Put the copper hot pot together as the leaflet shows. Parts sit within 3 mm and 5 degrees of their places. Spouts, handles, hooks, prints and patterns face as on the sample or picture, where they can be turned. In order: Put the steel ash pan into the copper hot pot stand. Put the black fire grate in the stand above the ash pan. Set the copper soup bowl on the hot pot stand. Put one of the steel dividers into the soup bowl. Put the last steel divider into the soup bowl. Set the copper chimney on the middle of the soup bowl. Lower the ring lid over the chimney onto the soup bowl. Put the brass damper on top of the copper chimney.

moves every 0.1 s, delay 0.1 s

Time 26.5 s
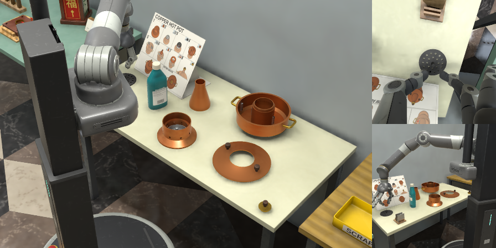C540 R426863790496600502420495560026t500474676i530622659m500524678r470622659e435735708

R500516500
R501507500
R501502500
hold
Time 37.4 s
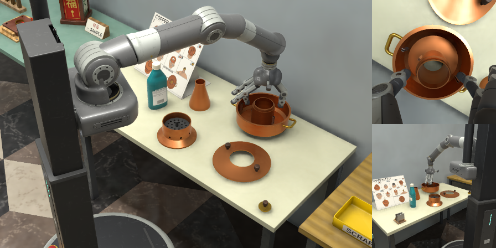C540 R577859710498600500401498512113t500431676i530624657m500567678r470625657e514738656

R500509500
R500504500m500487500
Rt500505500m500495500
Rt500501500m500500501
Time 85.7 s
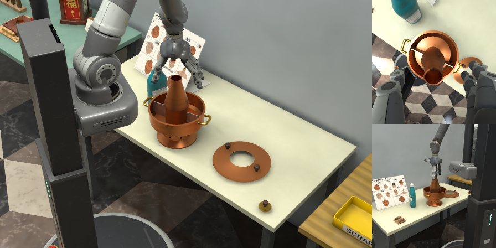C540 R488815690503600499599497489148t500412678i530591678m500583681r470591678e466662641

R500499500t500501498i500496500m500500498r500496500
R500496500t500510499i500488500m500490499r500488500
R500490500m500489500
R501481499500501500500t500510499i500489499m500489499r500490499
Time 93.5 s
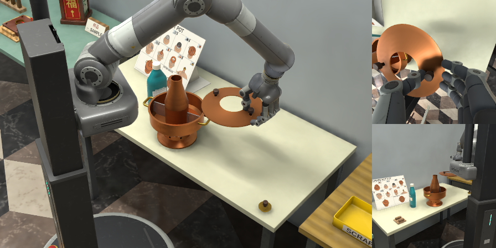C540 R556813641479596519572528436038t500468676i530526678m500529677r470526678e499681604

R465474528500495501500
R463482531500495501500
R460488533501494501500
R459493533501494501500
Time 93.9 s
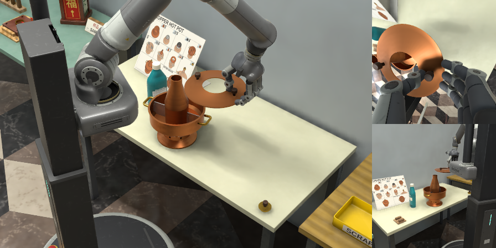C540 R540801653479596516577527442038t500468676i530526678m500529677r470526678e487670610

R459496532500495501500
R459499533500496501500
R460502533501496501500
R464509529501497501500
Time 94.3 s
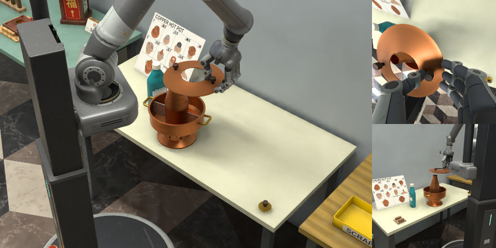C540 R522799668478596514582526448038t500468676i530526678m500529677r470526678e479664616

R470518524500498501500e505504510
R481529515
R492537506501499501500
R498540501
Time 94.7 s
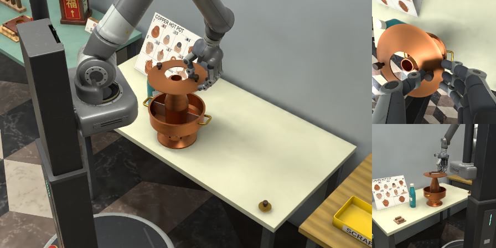C540 R509808678477597513583526451038t500468676i530526678m500529677r470526678e481666622

R500538500
R500532500
R500525500
R500518499
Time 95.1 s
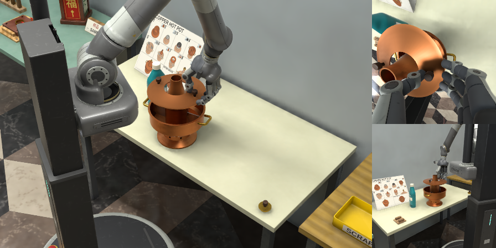C540 R508825679477596513584527452038t500468676i530526678m500529677r470526678e492675626

R500511499
R500504500
R500500500
hold
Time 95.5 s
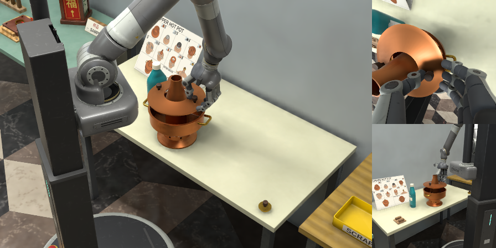C540 R508830679477596514584527452038t500468676i530526678m500529677r470526678e495679628

hold
R500504500
R500508500
R500510500
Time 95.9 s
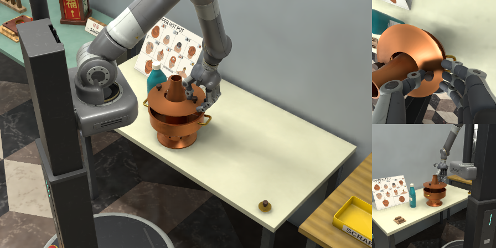C540 R508832679477596514584527452038t500468676i530526678m500529677r470526678e496679628

R500510499
R500510499
R500510500
R500512500
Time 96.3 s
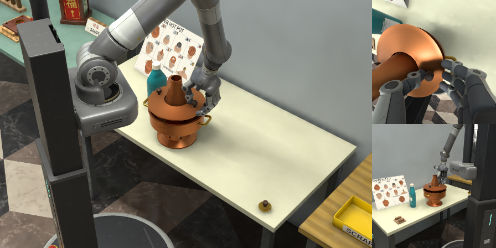C540 R508837678477596514584527452038t500468676i530526678m500529677r470526678e499683630

R500514500
R500512500
R500508500
hold
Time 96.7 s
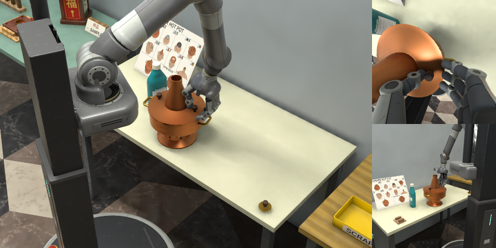C540 R508843679477596514584527452038t500468676i530526678m500529677r470526678e502687631

R500500500
R500500500501500501500
hold
hold
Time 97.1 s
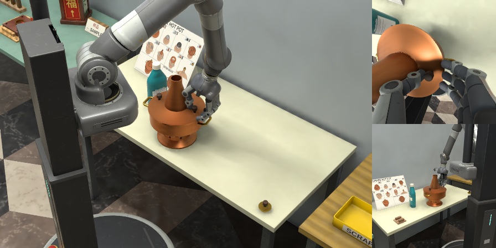C540 R508843679477596514583527452038t500468676i530525678m500529677r470525678e502687631

R499501500500500500500t500515496i500493498m500491499r500493498
R500501500t500505499i500498500m500497500r500498500
Rt500499500i500501500m500501500r500501500
Rt500498500i500502500m500502500r500502500
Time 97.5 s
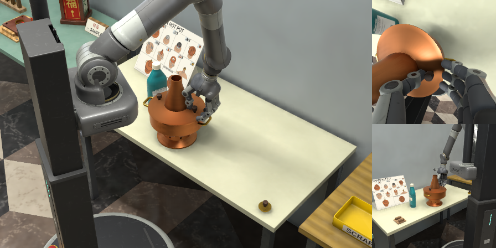C540 R508843679477596513584526452038t500468676i530526678m500529677r470526678e502687632

Rt500496500i500504500m500504500r500504500
Ri500504500
Rm500504500r500503500
Rt500498500m500502500
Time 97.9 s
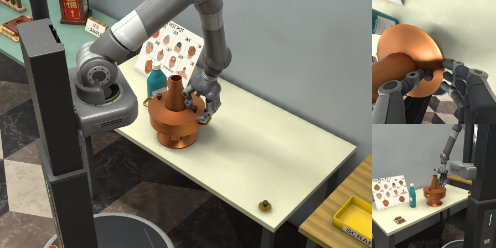C540 R508843678477596514583527452044t500465676i530529678m500533677r470529678e502687632

Rt500498500m500499500
R500500500501500501500m500497500
R501500500502500503500t500497500
R502500499502500504500e509508485
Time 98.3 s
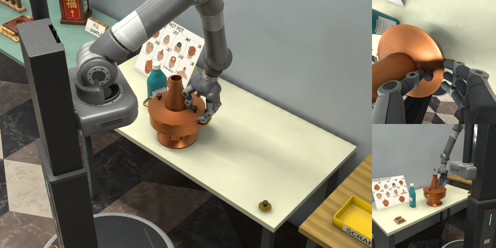C540 R508843679476596515583528452045t500465675i530530678m500532677r470530678e503688631

R501500499502500504500
R500496499
R500490500501500501500t500503500i500497500m500502501r500496500
R500482500t500506500
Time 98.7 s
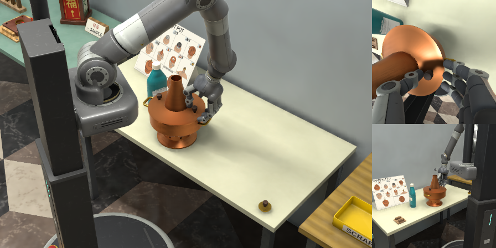C540 R509842678471594517582533453046t500462675i530530678m500531677r470530678e505690626

R503477497t500503500i500498500m500500501r500498500
R509482486t500510498i500494499m500493499r500495499
R517491475499500499500t500504500i500499500m500495500r500499500
R523500465498501498500m500495500
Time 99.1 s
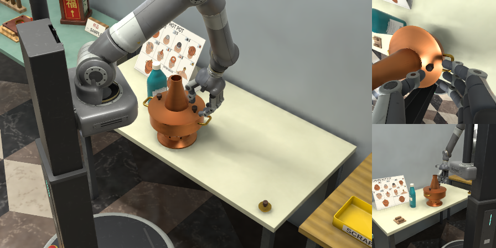C540 R511834674472594517582533453038t500469675i530525678m500530678r470525678e502684622

R527506459498501497500t500494501i500509500m500505500r500509500
R528509457497502495500t500494501m500506500
R528511457496502494500r500507500
R528513457496502493500
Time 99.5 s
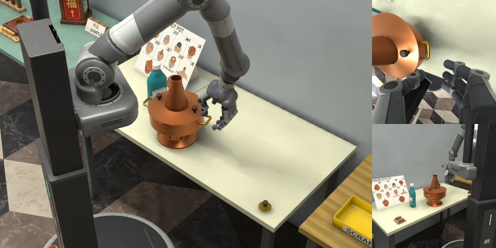C540 R524836656478596514582526450043t500466676i530532678m500532678r470532678e502684614

R528514457496502493500t500504500i500496500m500496500r500496500e505506489
R528514457495502494500t500505500e506507490
R528514458495502494500e506508492
R528514459495502493500t500504500i500496500m500496500r500496500e506509493
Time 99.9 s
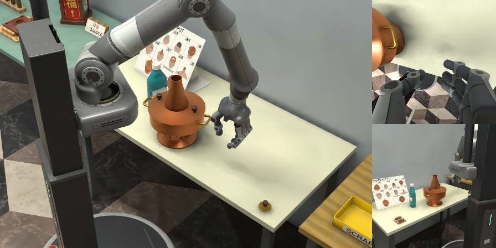C540 R536843637487599509583515446039t500468676i530530678m500530678r470530678e504686609

R528515458495502493500t500504499i500499500m500499500r500499500e507509494
R527516457495502493500t500502500i500498500m500498500r500498500
R528516458495502493500t500504499
R527517459495501493500t500507498i500496499m500497499r500496499
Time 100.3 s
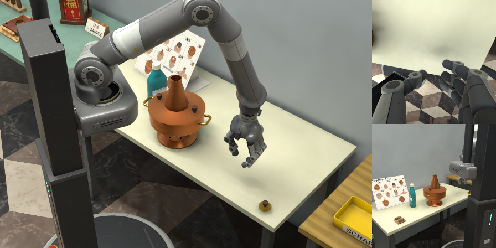C540 R549850618497600502582503443033t500472675i530528678m500528678r470528678e508691605

R527518459495501494500t500501500i500500501m500500501r500500501
R527519460496502494500t500498501i500500501m500499501r500500501
R526521462497502495500m500500501r500501501
R521521468498501497500
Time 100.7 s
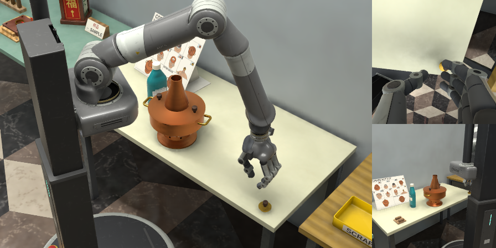C540 R561858599505600496580493441030t500473675i530527678m500527678r470527678e512699602

R516520476498500498500
R509517486499500498500
R503514495
R501507499
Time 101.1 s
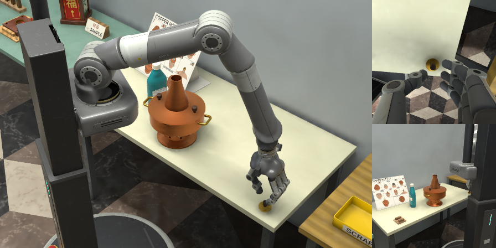C540 R567866590508600494580491441031t500472676i530527679m500527678r470527678e516709596

hold
R500500500
hold
R500501500
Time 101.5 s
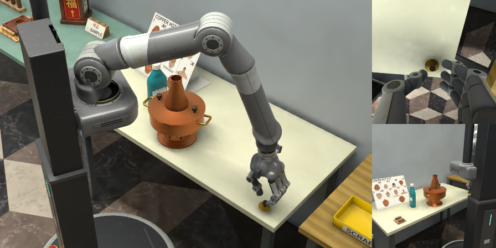C540 R567868590508599494580490441031t500472676i530527679m500527678r470527678e517711596

R500506500
R499512500t500504500i500495500m500495500r500495500
R499517500t500512500i500487500m500488500r500487500
R500520500t500503499i500497499m500498499r500498499
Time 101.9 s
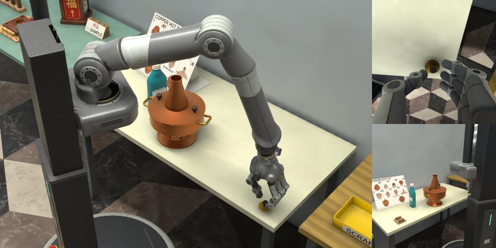C540 R567871590508600494580490441028t500473676i530525679m500524678r470525678e518713597

R500517500t500502500i500497499m500497499r500497499
R500511501t500502500i500495500m500495500r500495500
R500504501t500505499i500495500m500496500r500495500
Rt500509498i500494499m500495499r500494499
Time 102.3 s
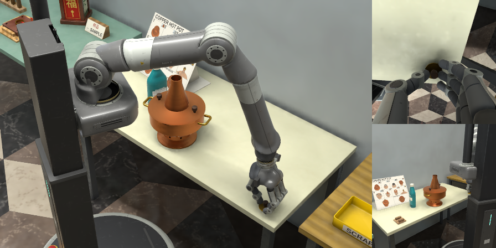C540 R567878590508600494580490441017t500478676i530518678m500519678r470518678e520719597

Rt500506498i500498499m500497499r500498499
Rt500506498i500497499m500495498r500498499
R500500500t500506498m500493498r500498499
Rt500503499i500499500m500494498r500499500
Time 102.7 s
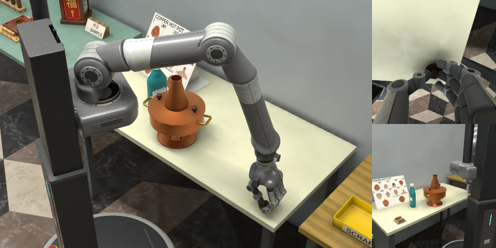C540 R567878590508599494580490441014t500481675i530514677m500519678r470514677e520719597

hold
hold
R500497500
R500492500
R499484501
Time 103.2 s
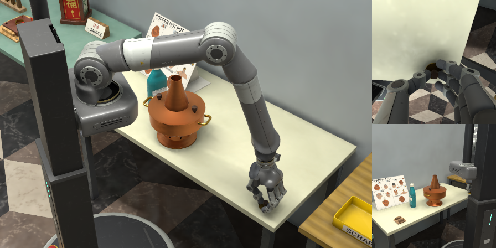C540 R567877590508599494580490441014t500481675i530513677m500519678r470514677e520719597

R496477504
R490470512t500504499
R483465521t500505498i500499499m500493498r500499499
R478465526t500506498e484463519
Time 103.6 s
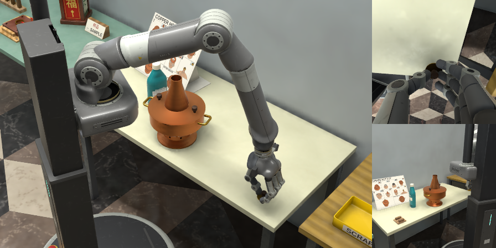C540 R564866594509599494580490441014t500481675i530513677m500519678r470514677e517710599

R475467529t500508497i500498499m500492497r500498499e483465521
R474469531t500509497r500498500e481466524
R473470532t500509497i500498500m500491497e480468526
R472471533m500490497r500498500e478470526
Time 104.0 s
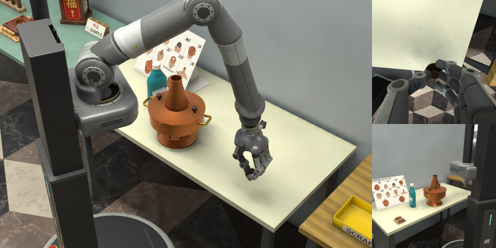C540 R553851607509599494580489441013t500483675i530512676m500519678r470512676e509693609

R472472534i500498500m500489497e476472526
R472473534499500500500e474474525
R472473534e472475524
R472474534t500507498e471476523
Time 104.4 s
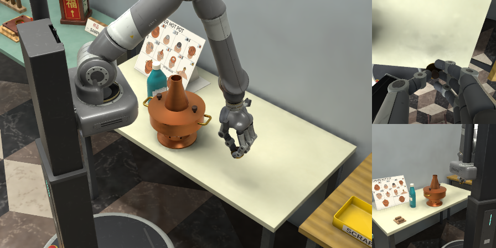C540 R540838622510599493580488441013t500483675i530510676m500520679r470510676e498680621

R472475534t500506498
R471475534i500501500
R471475535t500505498m500491497r500501500
R471475535
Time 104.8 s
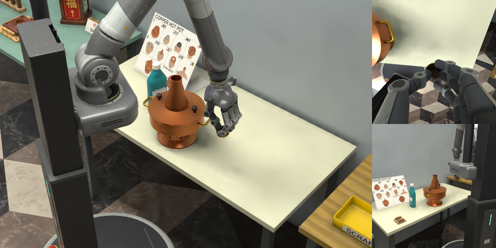C540 R527827637510599493580488441013t500483675i530510676m500519679r470510676e484669631

R471475534
R471475534500500500500m500490497
R471476535
R471476535
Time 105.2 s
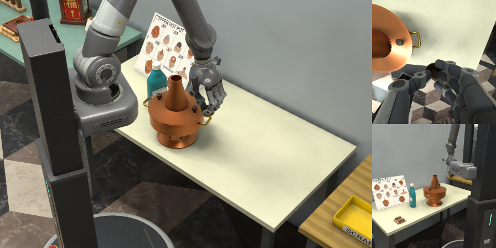C540 R514816653510599493580488441013t500483675i530510676m500519679r470511676e467661636

R472476535
R471477536
R470478536
R471479535499500500500
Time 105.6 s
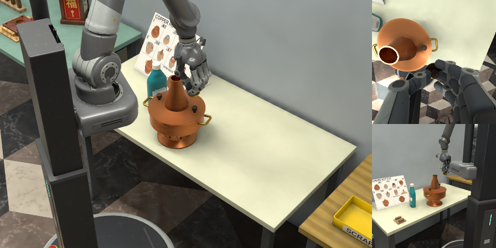C540 R501805668510599493580488441013t500482675i530510676m500519679r470511676e453656636

R472482534
R475489530
R481495524
R489503515
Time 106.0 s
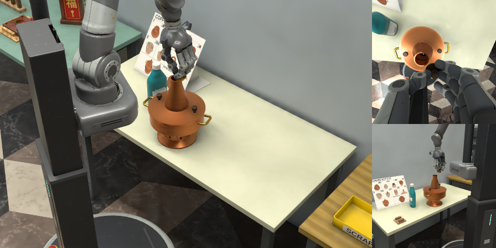C540 R489798682511599492580487441013t500482675i530510676m500519679r470511676e445654636

R495508506
R499507501
hold
hold
